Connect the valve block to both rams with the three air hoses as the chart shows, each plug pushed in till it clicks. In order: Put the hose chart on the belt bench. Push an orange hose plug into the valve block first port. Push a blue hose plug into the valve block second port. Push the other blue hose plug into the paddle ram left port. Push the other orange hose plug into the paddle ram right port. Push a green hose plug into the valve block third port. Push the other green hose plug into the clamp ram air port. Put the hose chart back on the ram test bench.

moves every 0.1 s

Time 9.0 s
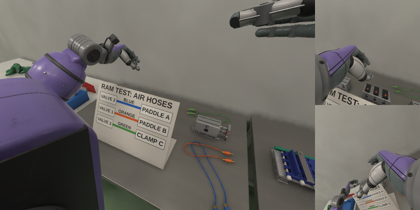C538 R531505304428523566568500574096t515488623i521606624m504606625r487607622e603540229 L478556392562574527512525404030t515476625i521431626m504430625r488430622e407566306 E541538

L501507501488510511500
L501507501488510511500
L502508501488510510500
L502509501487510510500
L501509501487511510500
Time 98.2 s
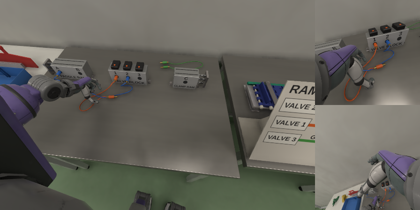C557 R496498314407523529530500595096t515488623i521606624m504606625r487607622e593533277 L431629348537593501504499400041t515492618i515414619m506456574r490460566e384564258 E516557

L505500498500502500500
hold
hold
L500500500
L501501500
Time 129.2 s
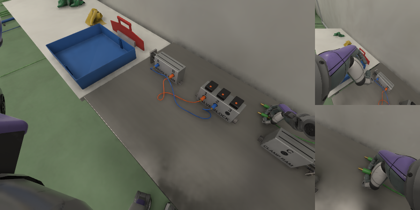C557 R622642325469593520555500583008t518530606i518563608m506544574r490540566e614558233 L454536358567571522532500405014t517473606i517432608m507456575r490460566e399563290 E516557

Rt500502500
Rt499502500i500495500
Rt500501499i500498499
Rt500506497i501494496m500500498r500500498
Rt501511494i502490493m500500497r500500497
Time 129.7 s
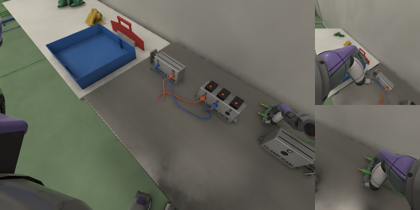C557 R622642325469593520555500583004t518532606i518558607m506544573r490540565e614558233 L454536358567571522532500405014t517473606i517432608m507456575r490460566e399563290 E516557

Rt501508497i502492496m500500497r500500497
Rt500503499i501496499m500500497r500500497
Rt500502499m500500497r500500497
Ri500495498m500500497r500500497
Rm500500497r500500497
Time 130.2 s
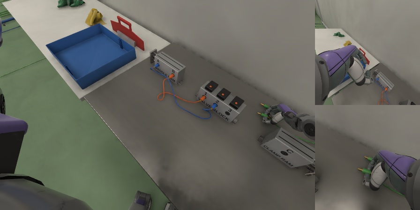C557 R622642325469593520555500583002t518534606i519558607m506544568r490540560e614558233 L454535358567570522532500405014t517473606i517432608m507456575r490460566e399563290 E516557

hold
R500500500m500500497r500501498
R500499500499501500500
R500497500
R500493500m500501498r500501499
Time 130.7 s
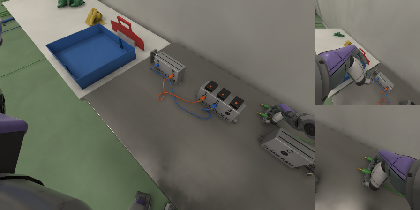C557 R622642325470593520556501583002t518534606i518559608m507544565r490541557e614558232 L454536358567571522532500405014t517473606i517432608m507456575r490460566e399563290 E516557

R499488501
R498486503498503502500
R497484504496507504500i501495497r500501499
R495480504494511506500
R492476504492514508500
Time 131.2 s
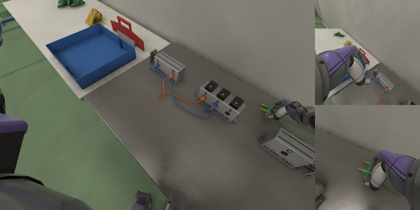C557 R620634326466592518563508577003t518534606i518559607m507545563r490543556e616555231 L454535358567571522532500405014t517473606i517432608m507456575r490460566e399563290 E516557

R489476501492515508500t500503498i501494497
R487478499492516507500t500504497i501493496e503488502
R486481496492516506500t501506497i502492496
R485481494492517506500t501507496i502490494
R483484491493518506500t500508496i502489494
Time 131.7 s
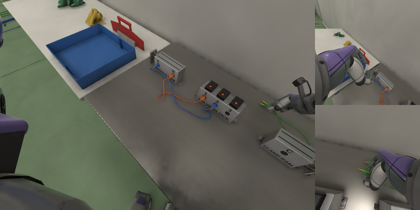C557 R613623325460590516581527552003t518534605i519558607m507545563r490543556e617550232 L454536358567571522532500405014t517473606i517432608m507456575r490460566e399563290 E516557

R482486490494517505500t500510495i502488493
R480488488494518505500
R480490486494518504500t501512494i503486493
R479491484494518504500
R478494484495518503500
